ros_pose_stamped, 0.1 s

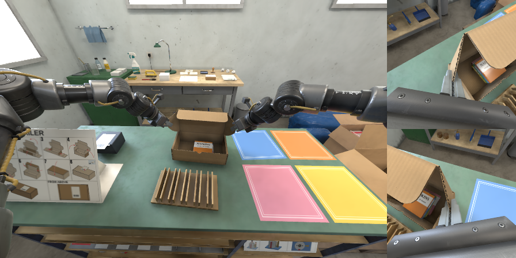R 665 -139 166, 49 35 -80, 62 -79 4, 2. L 669 191 165, 49 -40 -77, -68 -73 -6, 2. Base. Head 6 38. Camera 136 9 562, 78 8 -62, 10 -99 0
right_pose: {position: {x: 0.6653, y: -0.1386, z: 0.1661}, orientation: {x: -0.894, y: -0.316, z: -0.306, w: 0.088}}
right_gripper: {position: 0.0020}
left_pose: {position: {x: 0.6692, y: 0.1908, z: 0.1653}, orientation: {x: 0.873, y: -0.354, z: 0.322, w: 0.096}}
left_gripper: {position: 0.0020}
base: {forward: 0.0000, left: 0.0000, turn_left: 0.000}
head: {pan: 0.104, tilt: 0.664}

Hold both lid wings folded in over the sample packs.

right_pose: {position: {x: 0.6668, y: -0.1385, z: 0.1700}, orientation: {x: -0.898, y: -0.314, z: -0.295, w: 0.095}}
right_gripper: {position: 0.0000}
left_pose: {position: {x: 0.6706, y: 0.1909, z: 0.1683}, orientation: {x: 0.878, y: -0.353, z: 0.309, w: 0.098}}
left_gripper: {position: 0.0005}
base: {forward: 0.0001, left: 0.0000, turn_left: 0.000}
